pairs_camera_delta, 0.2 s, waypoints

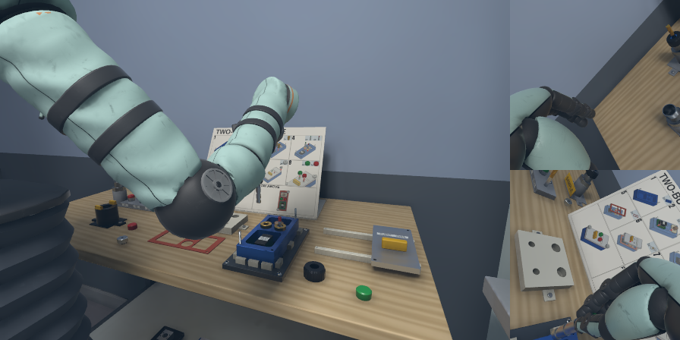R 6 23 650, 3 98 21, -27 -19 94, 0, tips 14 36 105, 18 44 105, 3 47 106. L -636 -175 885, 3 98 21, -41 20 -89, 81, tips 13 10 103, 18 -89 104, 3 -90 105. Base. Camera 321, -3 -98 -21

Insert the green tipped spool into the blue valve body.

R: position x=+14 y=+20 z=-7 rotation rx=-0.2 ry=-5.0 rz=-0.7 thumb thumb_x=+0 thumb_y=+6 thumb_z=-2 index index_x=+0 index_y=-2 index_z=-1 middle middle_x=+1 middle_y=-3 middle_z=-1 | L: position x=+0 y=+0 z=+0 rotation rx=+0.1 ry=+0.0 rz=+0.0 | base forward=+0 left=+0 turn_left=+0.0
